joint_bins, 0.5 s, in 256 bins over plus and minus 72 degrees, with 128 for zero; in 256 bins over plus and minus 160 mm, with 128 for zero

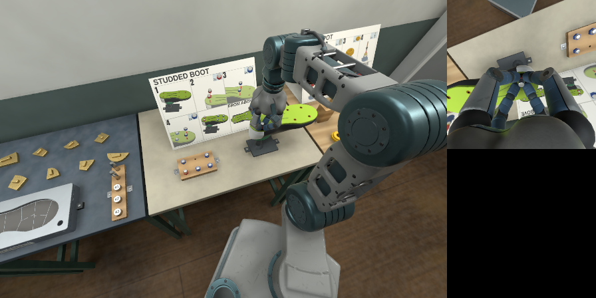R joints -15 -27 -3 112 0 71 -27, 447 251 990, 0 0 -100, 35 94 0, 15, tips 0 -17 157, 17 0 158, 0 17 158, -17 0 157. Torso joints 535. Base. Head 25 57. Camera 3 193 1494, 49 23 -84, 43 -90 0

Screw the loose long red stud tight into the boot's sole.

113 150 125 131 128 128 226 0 128 128 128 128 128 128 128 128 128 128 128 128 128 128 128 128 128 128
